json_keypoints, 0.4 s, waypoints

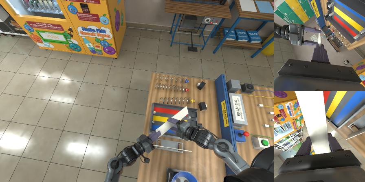R 263 -296 243, 68 22 -70, -72 4 -69, 57. L 257 -195 255, 13 -98 -18, 68 22 -70, 3. Base. Camera 214 -30 1043, 39 -22 -90, -49 -87 0
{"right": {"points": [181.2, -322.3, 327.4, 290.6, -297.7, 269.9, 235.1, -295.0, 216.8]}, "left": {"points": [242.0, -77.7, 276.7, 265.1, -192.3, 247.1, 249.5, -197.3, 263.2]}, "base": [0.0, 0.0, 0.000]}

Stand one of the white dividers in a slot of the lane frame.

{"right": {"points": [181.5, -322.7, 327.4, 295.2, -298.5, 274.0, 231.0, -295.5, 212.6]}, "left": {"points": [243.8, -77.9, 277.6, 264.9, -192.8, 248.4, 251.1, -197.2, 262.7]}, "base": [-0.2, 0.0, 0.000]}
